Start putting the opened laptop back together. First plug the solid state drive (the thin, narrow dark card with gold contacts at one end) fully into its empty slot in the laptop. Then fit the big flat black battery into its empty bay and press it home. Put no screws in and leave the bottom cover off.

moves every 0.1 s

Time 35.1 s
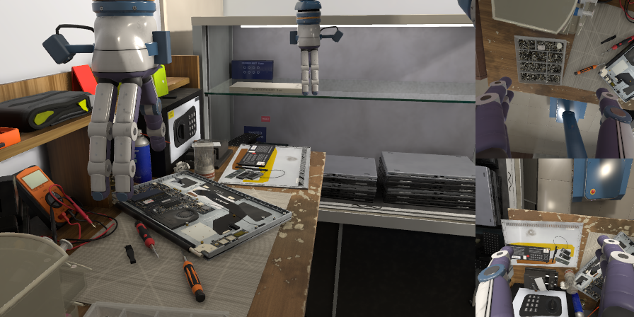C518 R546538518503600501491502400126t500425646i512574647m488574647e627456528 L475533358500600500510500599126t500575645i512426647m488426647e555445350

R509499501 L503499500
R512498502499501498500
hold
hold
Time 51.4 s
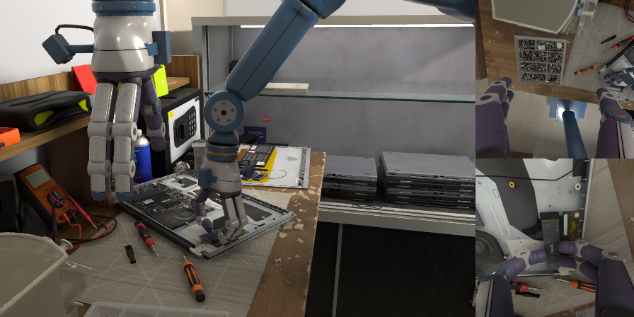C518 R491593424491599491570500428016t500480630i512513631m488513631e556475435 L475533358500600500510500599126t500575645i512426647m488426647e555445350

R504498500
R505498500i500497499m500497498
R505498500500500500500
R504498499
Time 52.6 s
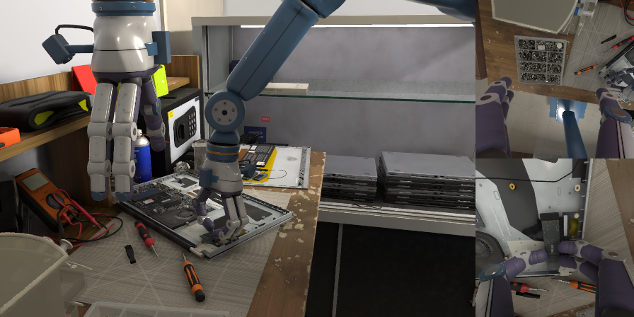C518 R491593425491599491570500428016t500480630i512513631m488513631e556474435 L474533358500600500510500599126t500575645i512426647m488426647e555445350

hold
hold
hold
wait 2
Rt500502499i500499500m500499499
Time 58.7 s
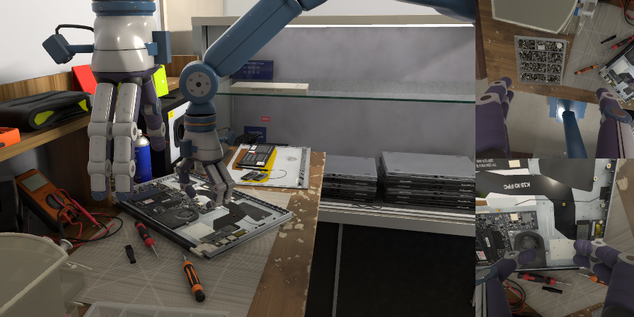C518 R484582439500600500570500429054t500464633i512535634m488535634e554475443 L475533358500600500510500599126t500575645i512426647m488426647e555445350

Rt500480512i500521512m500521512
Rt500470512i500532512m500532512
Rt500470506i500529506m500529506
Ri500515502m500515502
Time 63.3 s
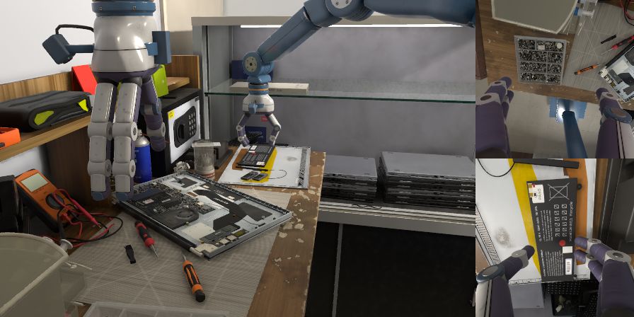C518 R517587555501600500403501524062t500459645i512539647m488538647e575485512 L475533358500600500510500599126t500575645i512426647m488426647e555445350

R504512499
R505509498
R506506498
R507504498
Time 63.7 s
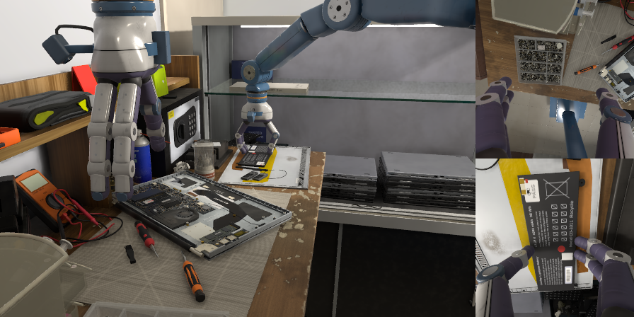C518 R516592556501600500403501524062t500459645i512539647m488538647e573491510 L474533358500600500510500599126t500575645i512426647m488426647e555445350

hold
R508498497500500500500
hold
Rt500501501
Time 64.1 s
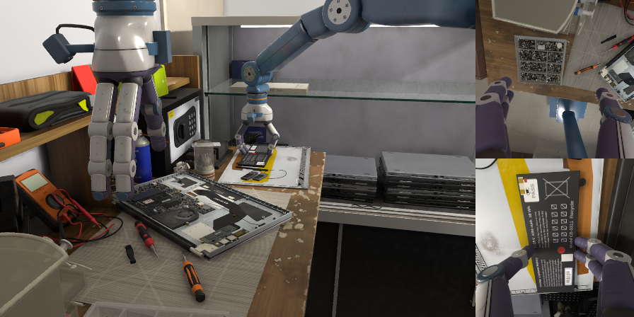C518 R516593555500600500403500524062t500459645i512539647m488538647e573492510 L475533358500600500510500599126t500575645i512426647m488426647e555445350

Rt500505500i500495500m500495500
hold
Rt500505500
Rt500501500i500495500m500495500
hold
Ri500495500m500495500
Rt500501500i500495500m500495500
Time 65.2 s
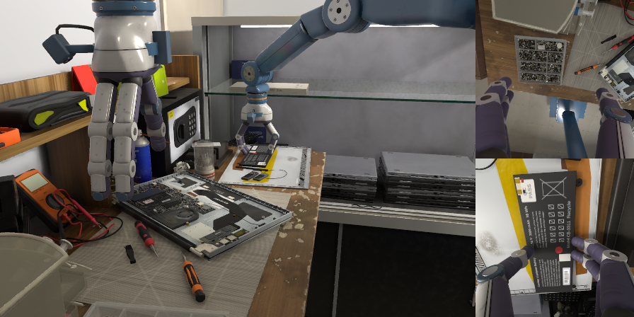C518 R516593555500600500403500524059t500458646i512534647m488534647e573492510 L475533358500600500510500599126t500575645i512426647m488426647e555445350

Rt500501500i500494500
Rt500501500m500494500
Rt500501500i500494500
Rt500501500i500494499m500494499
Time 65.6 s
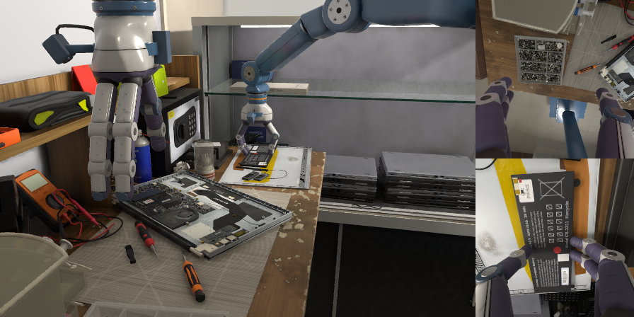C518 R516593555500600500403500524058t500456646i512531647m488531647e573492510 L475533358500600500510500599126t500575645i512426647m488426647e555445350

Rt500501500i500493499m500494499
Rt500501500m500494499
Rt500501500
Rt500501500i500494500m500495500
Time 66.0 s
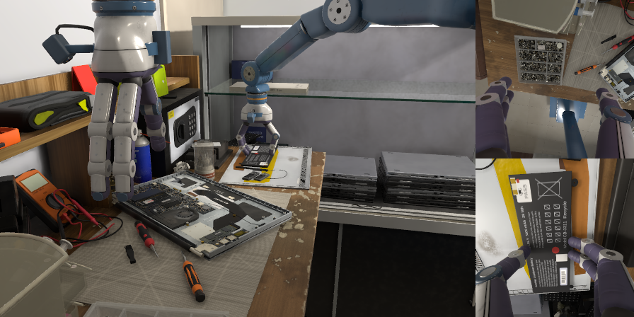C518 R516593555500600500403500524058t500453646i512529647m488529647e573492510 L475533358500600500510500599126t500575645i512426647m488426647e555445350

Rt500501500m500495500
Rt500501500i500494500m500495500
Ri500493499m500499500
Ri500493499
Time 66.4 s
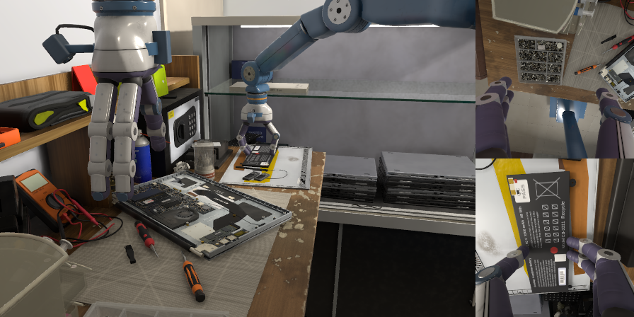C518 R516593555500600500403500524058t500450645i512526647m488526647e573492510 L475533358500600500510500599126t500575645i512426647m488426647e555445350

Rt500502500i500493499
hold
hold
Ri500493499
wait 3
Rt500504500i500497499m500498499
Rt500511500i500492498m500494498
Rt500517499i500487496m500489497
Rt500521499i500485496m500487497
R508499499i500486496
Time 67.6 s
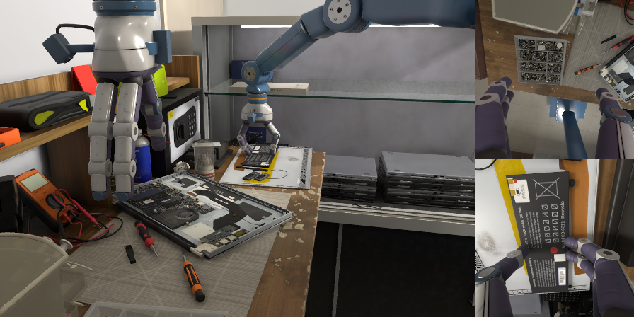C518 R516593555500600500403500524056t500451645i512524647m488524646e573492510 L475533358500600500510500599126t500575645i512426647m488426647e555445350

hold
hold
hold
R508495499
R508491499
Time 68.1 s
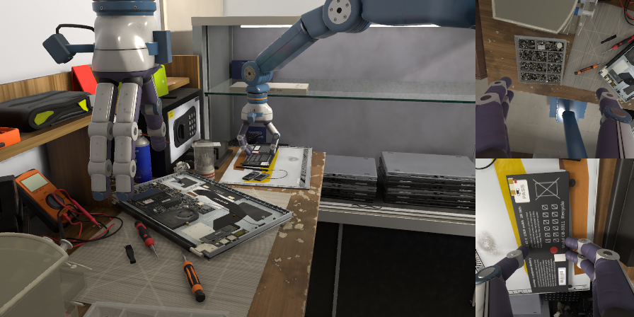C518 R516593555500600500403500523056t500451645i512524647m488524646e573492510 L475533358500600500510500599126t500575645i512426647m488426647e555445350

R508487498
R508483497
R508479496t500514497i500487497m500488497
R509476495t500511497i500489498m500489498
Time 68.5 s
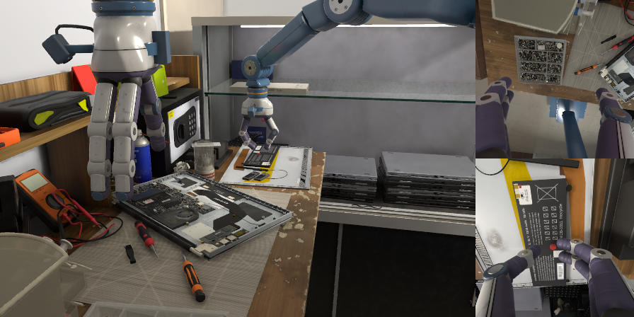C518 R516589555500600500403500523025t500470644i512511643m488513644e574486511 L474533358500600500510500599126t500575645i512426647m488426647e555445350

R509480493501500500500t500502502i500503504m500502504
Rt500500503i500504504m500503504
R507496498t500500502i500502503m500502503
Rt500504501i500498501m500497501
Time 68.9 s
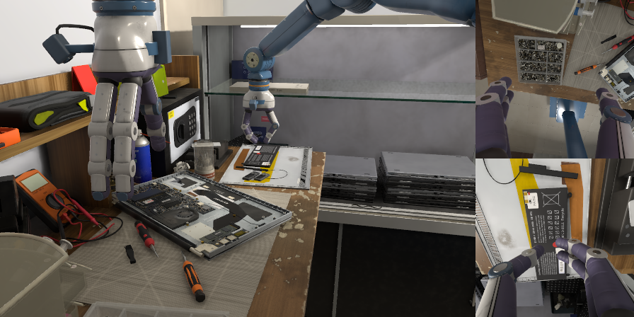C518 R517583553500600500403500523017t500476645i512509646m488511646e576480512 L475533358500600500510500599126t500575645i512426647m488426647e555445350

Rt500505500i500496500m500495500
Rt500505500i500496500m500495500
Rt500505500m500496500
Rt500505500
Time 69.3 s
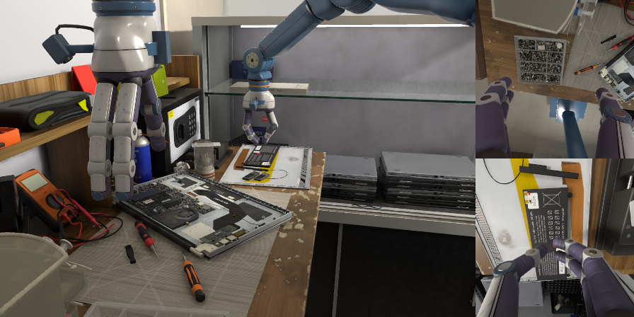C518 R517583553500600500403500523007t500481645i512505646m488506647e576480512 L475533358500600500510500599126t500575645i512426647m488426647e555445350

Rt500505500
Rt500505500
Rt500496500i500514500m500514500
R506498500t500483500i500521500m500524500
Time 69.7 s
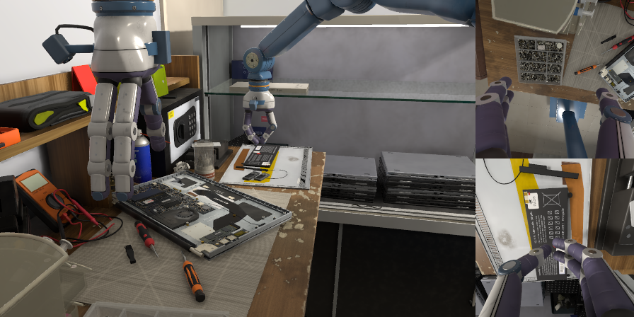C518 R517583553500600500403500523001t500486645i512505646m488505647e576480512 L474533358500600500510500599126t500575645i512426647m488426647e555445350

R507499501t500474500i500526501m500528500
R508501501501502500500i500524501m500524500
R509502502i500516500
R509502502500501500500
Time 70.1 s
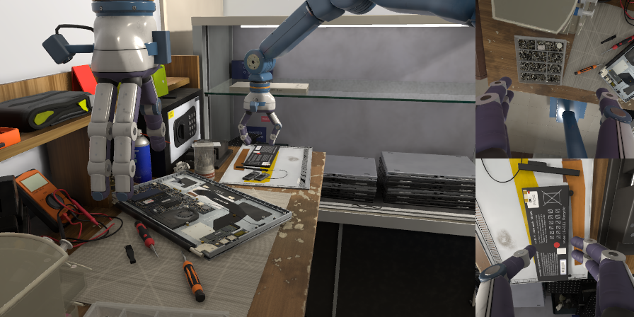C518 R518584554500600500403500524057t500461646i512535647m488536647e577480513 L474533358500600500510500599126t500575645i512426647m488426647e555445350

R509502502t500499500
R508502502
R508503502i500501500
R509503501
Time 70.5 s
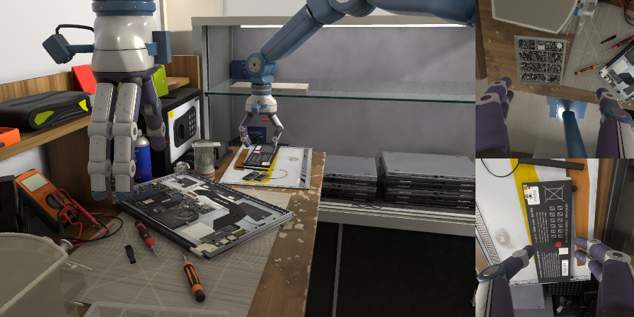C518 R519587555500600500403500524061t500460646i512538647m488539647e577482513 L475533358500600500510500599126t500575645i512426647m488426647e555445350

R509502501
R508500501
R507499501
hold
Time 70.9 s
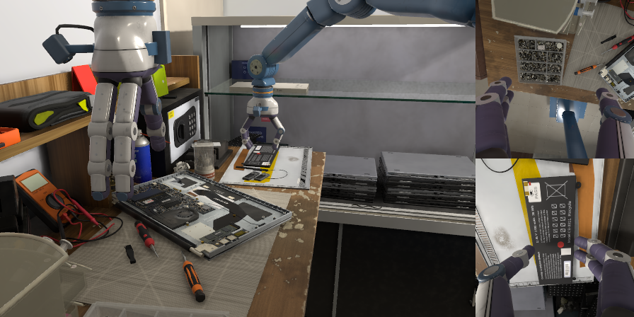C518 R520588555500600500403500524061t500460646i512539647m488539647e577483513 L475533358500600500510500599126t500575645i512426647m488426647e555445350

hold
R506503500
R506509500
R506510499
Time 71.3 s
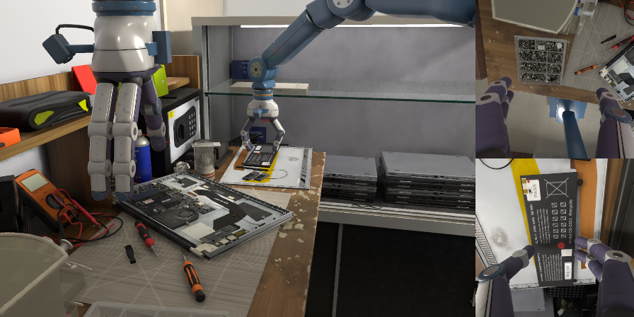C518 R520590555500600500403500524061t500460646i512539647m488539647e576485513 L475533358500600500510500599126t500575645i512426647m488426647e555445350

R505506499501500500500
R506502499
hold
hold
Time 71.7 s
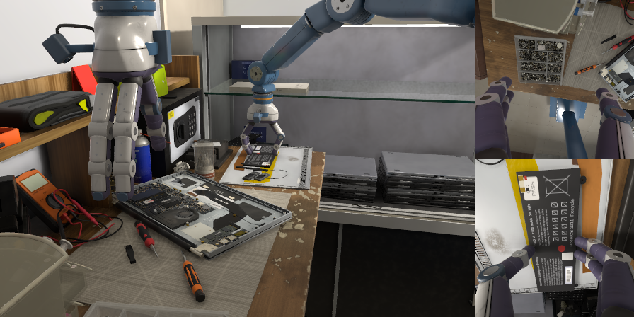C518 R520593555500600500403500524061t500460646i512539647m488539647e575487512 L475533358500600500510500599126t500575645i512426647m488426647e555445350

hold
Rt500505500i500495500m500495500
hold
Rt500501500i500499500m500499500
R506499499t500507499i500495499m500495499
Rt500513497i500490498m500490498
Rt500518496i500486498m500486498
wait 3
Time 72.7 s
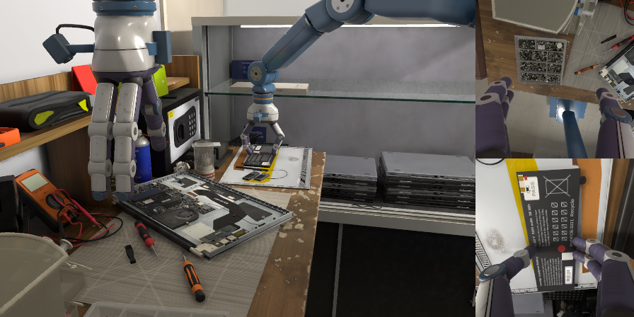C518 R520593555499600500403499524056t500462645i512536646m488536646e576487513 L475533358500600500510500599126t500575645i512426647m488426647e555445350

hold
R506497500
R506496500
R506494500
R506491499
R506489499
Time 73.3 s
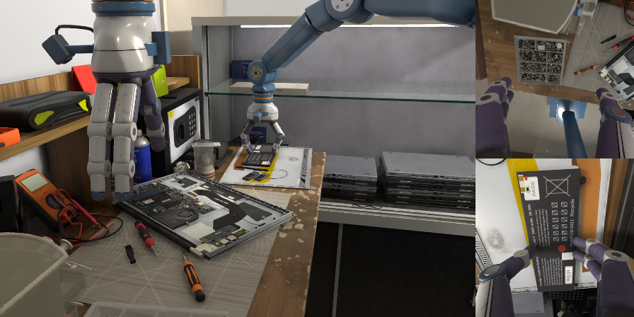C518 R520592555500600500403500524056t500463645i512536647m488536647e576486513 L474533358500600500510500599126t500575645i512426647m488426647e555445350

R506489500
R506492500
R506494499
R506496499
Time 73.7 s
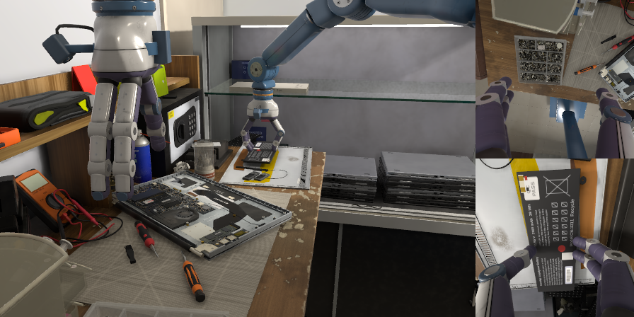C518 R520590555500600500403500524056t500463645i512536647m488536647e577484513 L474533358500600500510500599126t500575645i512426647m488426647e555445350

hold
R506495500
R506488498
R506481496
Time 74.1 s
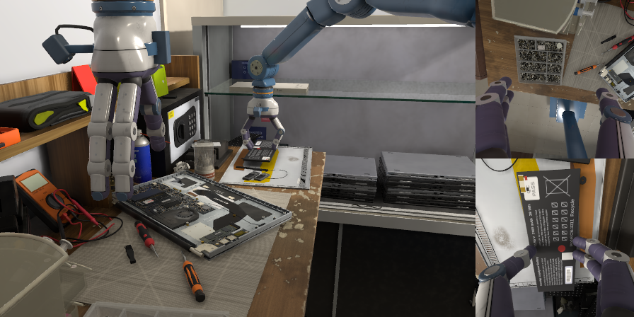C518 R520588555500600500403500524056t500463645i512536647m488536647e577483513 L474533358500600500510500599126t500575645i512426647m488426647e555445350

R507476493
R509477488501499499500
R511483478501494499500
R514490467500490499500
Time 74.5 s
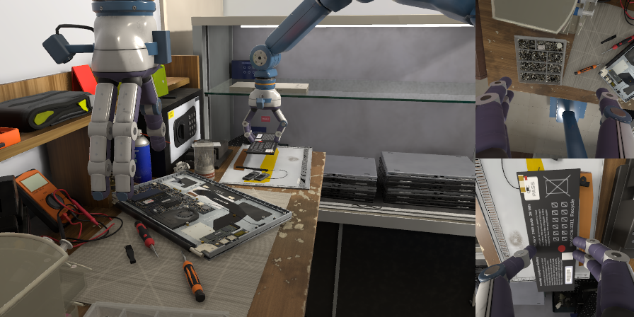C518 R522581548500600501402500518056t500463645i512536647m488536647e581473514 L475533358500600500510500599126t500575645i512426647m488426647e555445350

R516493457500488499500
R517494452500486500500
R518494449500486500500
R519495448500485499500
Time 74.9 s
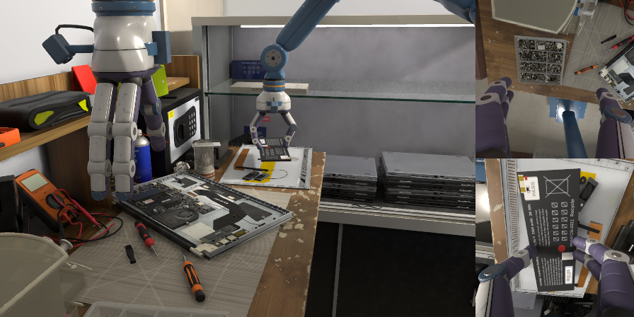C518 R526580530499600501400499500056t500463645i512536647m488536647e585462514 L474533358501600500510500599126t500575645i512426647m488426647e555445350

R518495448500485499500
R517496450499485499500
R513496448499484499500
R507496449500483499500
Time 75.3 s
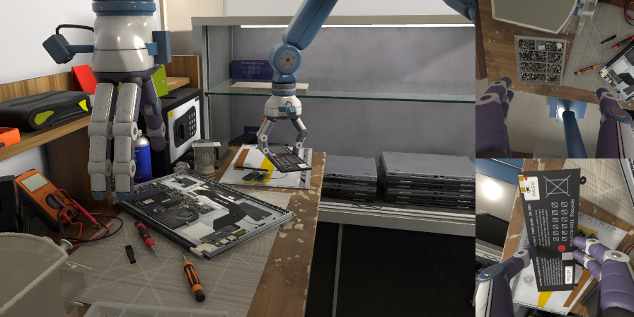C518 R530579508500600500403500478056t500463645i512536647m488536647e583454507 L475533358500600500510500599126t500575645i512426647m488426647e555445350

R497497450500483500500
R486499451500483500500
R473501456500484500500
R463502462499484501500
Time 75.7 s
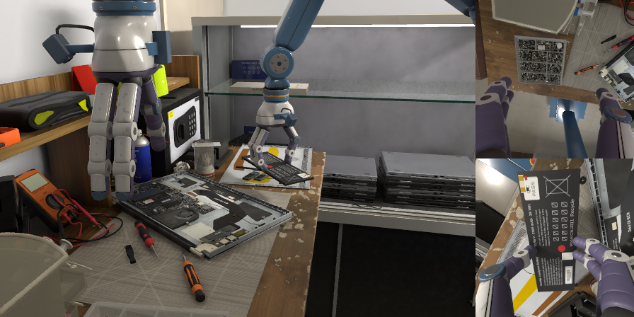C518 R522579487501600502412501453056t500463645i512536647m488536647e570450486 L474533358500600500510500599126t500575645i512426647m488426647e555445350

R457502469499485501500
R455502473499486501500
R455502475498487501500
R459503478498489501500
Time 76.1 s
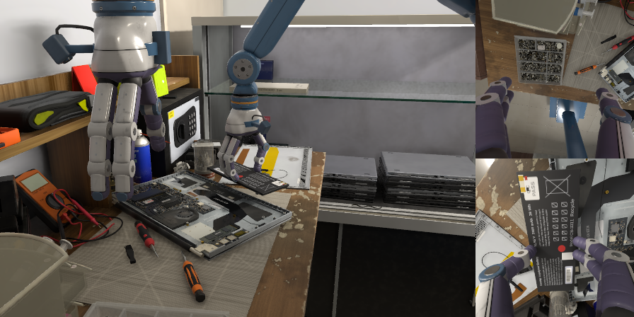C518 R503580476500600501423501437056t500463645i512536647m488536647e561457470 L474533358500600500510500599126t500575645i512426647m488426647e555445350

R466506482499491501500
R474509485499494501500
R481511489499496501500
R487511491500497501500
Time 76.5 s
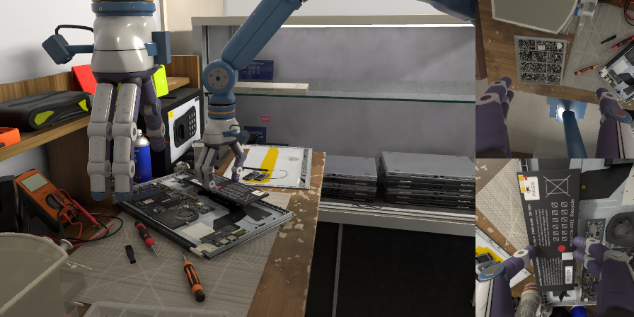C518 R493584471500600500428500431056t500463645i512536647m488536647e556468464 L474533358500600500510500599126t500575645i512426647m488426647e555445350

R494508495
hold
hold
hold
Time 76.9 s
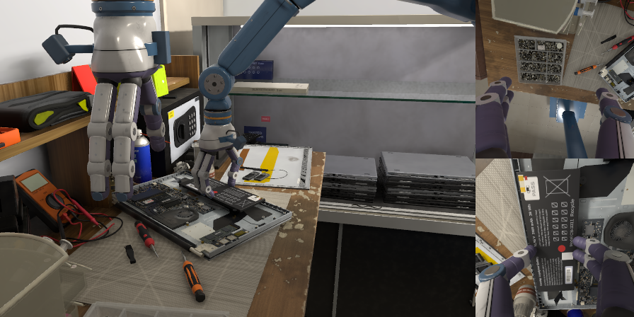C518 R491587470500600500429500430056t500463645i512536647m488536647e554472463 L474533358500600500510500599126t500575645i512426647m488426647e555445350

hold
R502498500
hold
R502498501
hold
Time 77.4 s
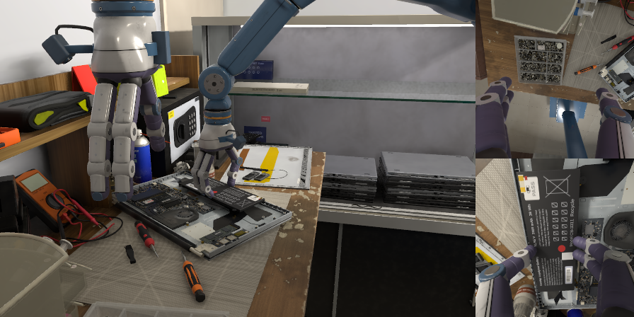C518 R490587470500600500429500430056t500463645i512536647m488536647e554472463 L474533358500600500510500599126t500575645i512426647m488426647e555445350

hold
hold
R503500499
R503503498
R502503499
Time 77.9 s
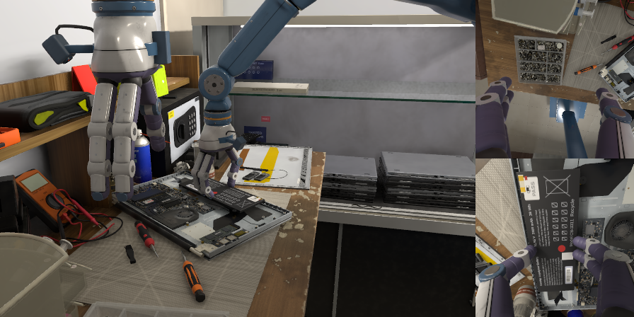C518 R491588470500600500429500430056t500463645i512536647m488536647e554472463 L474533358500600500510500599126t500575645i512426647m488426647e555445350

R502502499
R503501500
R503502500
hold
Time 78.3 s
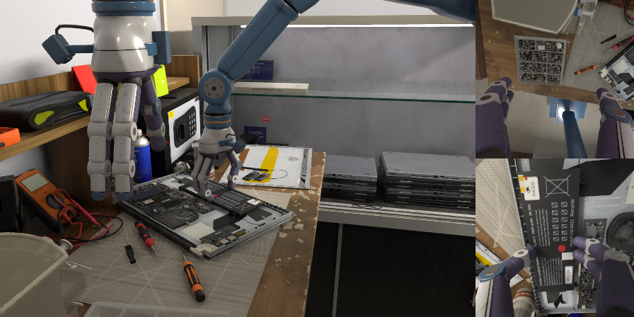C518 R490589470500600500429500430056t500463645i512536647m488536647e554474463 L474533358500600500510500599126t500575645i512426647m488426647e555445350

hold
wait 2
Rt500517497i500487498m500488498
R503499499t500512498i500491498m500491498
R502499499t500504500i500498500m500498500
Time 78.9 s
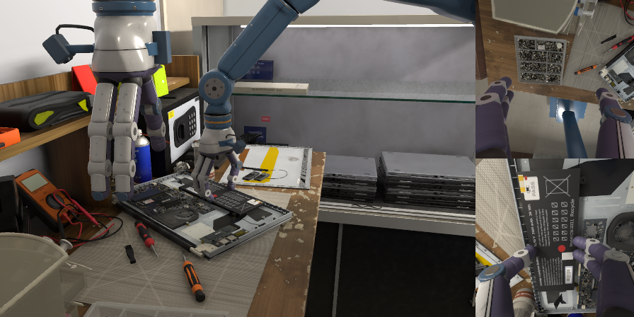C518 R490589470499600500429500430056t500462645i512536647m488536647e554474463 L475533358500600500510500599126t500575645i512426647m488426647e555445350

R502498499t500497500i500503500m500503500
R502496499500500500500t500497500i500504500m500504500
R502494499t500503500i500498500m500498500
R503493500t500511499i500491499m500491499
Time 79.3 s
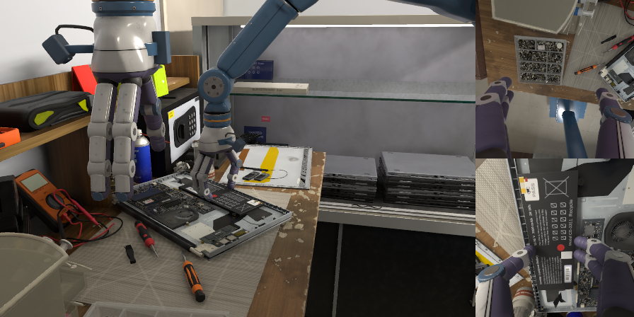C518 R490588470500600500429500430057t500463645i512537647m488537647e554473463 L474533358500600500510500599126t500575645i512426647m488426647e555445350

R504492501t500504500i500496500m500495500
R504493502t500505500i500495500m500495500
R504494502t500504500i500496500m500496500
R505497502i500495500m500495500
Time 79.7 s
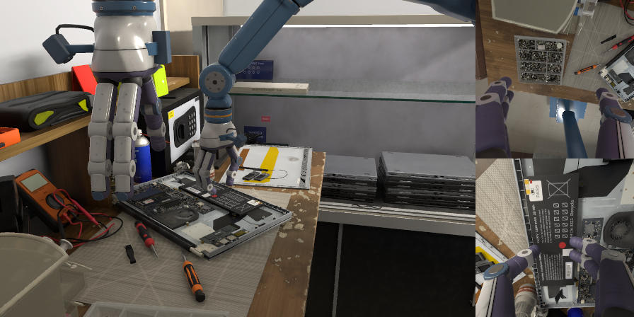C518 R491586471500600500429500430043t500470645i512530646m488530646e555471464 L475533358500600500510500599126t500575645i512426647m488426647e555445350

R505499502t500504500i500495500m500495500
R505500502t500504500i500496500m500495500
R505500503t500504500i500496500m500495500
R505500503t500504500i500496500m500495500
